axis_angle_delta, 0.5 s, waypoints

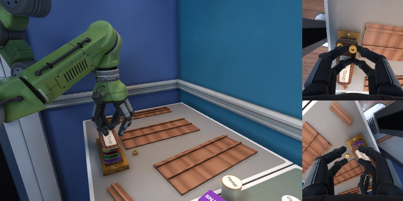R 290 -80 141, 0 0 -100, -88 47 0, 28, tips 18 -22 147, 18 22 147, -18 22 146, -18 -22 147. L 287 68 92, 0 0 -100, 99 14 0, 14, tips 19 15 147, 18 -15 146, -18 -7 144, -18 7 144. Base. Camera 241 -589 386, 30 90 -31, 94 -33 -5

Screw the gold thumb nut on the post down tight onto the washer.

right position: 0.0 0.0 0.0; rotation: 0.45 -0.74 -0.51 0.1; gripper: 2.8; index: 0.0 0.0 0.0; middle: 0.0 0.0 0.0; ring: 0.0 0.0 0.0
left position: -0.4 0.0 0.0; rotation: 0.00 0.00 -1.00 11.1; gripper: 0.0; thumb: 0.0 -0.4 -0.2; index: 0.0 0.3 -0.1; middle: 0.0 -0.3 0.2; ring: 0.0 0.3 0.2
